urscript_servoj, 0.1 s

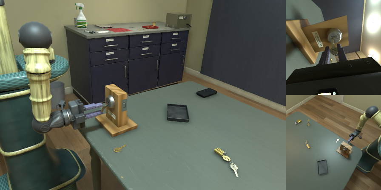R joints 101 71 -4 110 82 95 -91, 179 -416 118, 100 -7 2, -2 -1 100, 25. Torso joints 672. Camera -164 -1150 581, 55 71 -44, 80 -60 5
servoj([1.7589, 1.2324, -0.0774, 1.9257, 1.4300, 1.6594, -1.5900])
rq_move(198)
set_torso([0.672])

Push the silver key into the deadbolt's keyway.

servoj([1.7826, 1.2200, -0.0627, 2.0611, 1.5513, 1.6378, -1.7013])
rq_move(216)
